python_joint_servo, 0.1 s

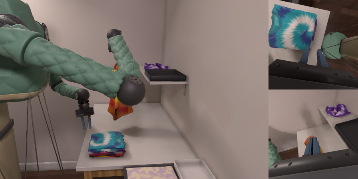R joints 66 17 -67 122 -125 63 18, 595 257 1342, 24 79 -57, 97 -22 10, 2. L joints 0 44 -51 135 30 -75 148, 366 81 899, 11 -38 -92, -99 5 -14, 26. Torso joints 919. Base. Camera 442 -1068 1472, 19 94 -27, 98 -19 2
right.servo_j([1.153, 0.301, -1.176, 2.126, -2.185, 1.098, 0.308])
right.gripper.move(0.002)
left.servo_j([0.000, 0.760, -0.882, 2.357, 0.524, -1.306, 2.592])
left.gripper.move(0.026)
torso.move(0.919)
base.move(0.000, 0.000, 0.000)

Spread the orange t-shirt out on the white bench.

right.servo_j([1.153, 0.300, -1.176, 2.125, -2.184, 1.097, 0.306])
right.gripper.move(0.000)
